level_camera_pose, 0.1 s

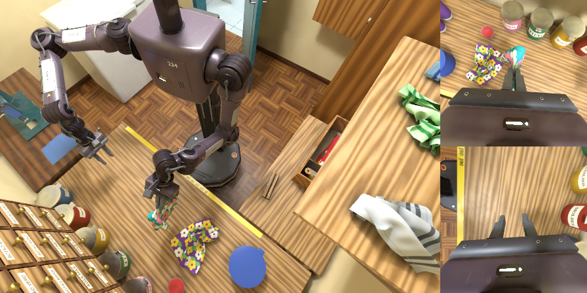R -560 875 347, 19 94 -27, -42 -17 -89, 36. L -252 778 115, -25 81 -53, -91 0 43, 4. Base. Camera 1879, -3 91 41, 100 4 0
R360719337519594473458483411036 L437695279475581447409500543004 B500500500

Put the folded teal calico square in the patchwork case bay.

L437694279475581447409500542000 B501506560
